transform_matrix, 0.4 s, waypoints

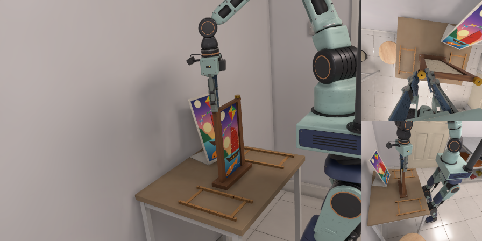R 428 93 339, 0 0 -100, 39 -92 0, 23. Base. Camera -257 1105 703, 61 -72 -32, -78 -61 -12
matrix: 0.922 0.387 0.001 0.428 0.387 -0.922 0.004 0.093 0.003 -0.003 -1.000 0.339; gripper: 0.023
base: 0.000 0.000 0.000

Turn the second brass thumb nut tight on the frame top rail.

matrix: 0.883 -0.469 0.005 0.427 -0.469 -0.883 0.001 0.093 0.003 -0.003 -1.000 0.339; gripper: 0.000
